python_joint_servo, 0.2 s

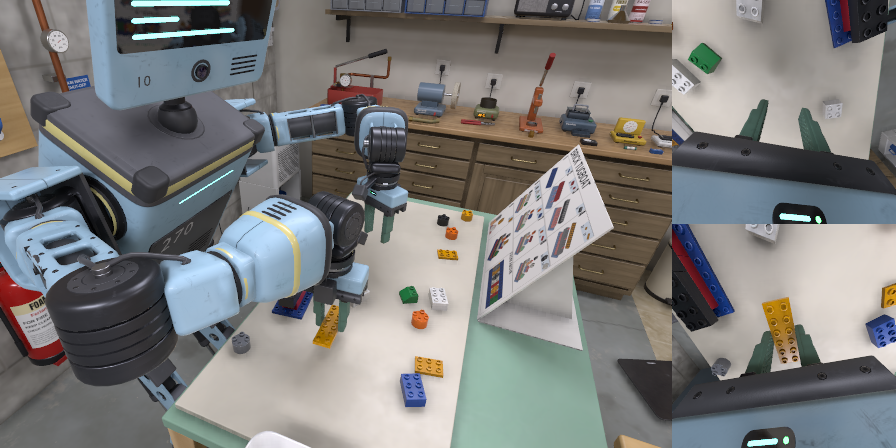R joints 130 29 -97 104 -81 87 -19, 482 -100 69, 1 -1 -100, 100 5 0, 31. L joints 127 39 -89 106 -81 95 -52, 484 168 100, -1 0 -100, -87 49 1, 44. Torso joints 384. Base. Camera 661 -563 571, -30 80 -52, 93 37 3
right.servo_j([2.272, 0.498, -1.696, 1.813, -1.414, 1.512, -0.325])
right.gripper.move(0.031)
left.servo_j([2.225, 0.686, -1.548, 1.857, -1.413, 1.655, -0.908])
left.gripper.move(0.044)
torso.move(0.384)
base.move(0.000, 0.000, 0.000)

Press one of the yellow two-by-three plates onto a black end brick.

right.servo_j([2.306, 0.417, -1.689, 1.874, -1.373, 1.492, -0.211])
right.gripper.move(0.000)
left.servo_j([2.210, 0.685, -1.549, 1.734, -1.442, 1.667, -1.205])
torso.move(0.383)
